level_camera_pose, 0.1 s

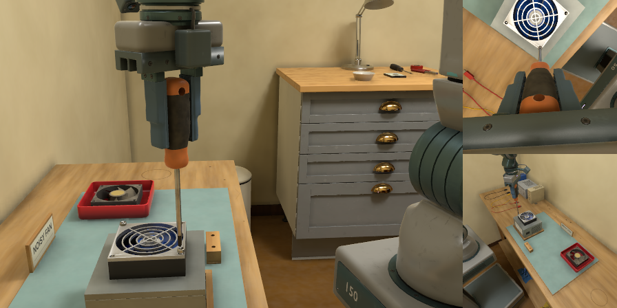R -64 131 489, -1 100 0, 69 0 72, 32. Camera 408, 0 30 95, 100 0 0
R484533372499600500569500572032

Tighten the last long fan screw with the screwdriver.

R484534372499600500554500584022
